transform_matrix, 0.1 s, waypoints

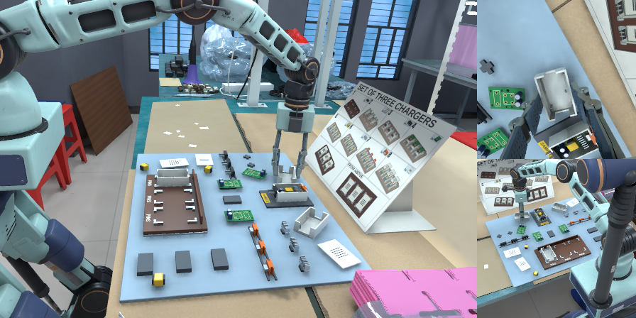R 669 148 46, 0 0 -100, 95 -32 0, 49. Base. Camera 290 -722 489, 24 88 -41, 97 -23 8
matrix: 0.316 0.949 0.001 0.669 0.949 -0.316 0.000 0.148 0.000 0.001 -1.000 0.046; gripper: 0.049
base: 0.000 0.000 0.000

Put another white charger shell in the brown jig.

matrix: 0.326 0.945 0.001 0.648 0.945 -0.326 -0.002 0.142 -0.002 0.002 -1.000 0.086; gripper: 0.046
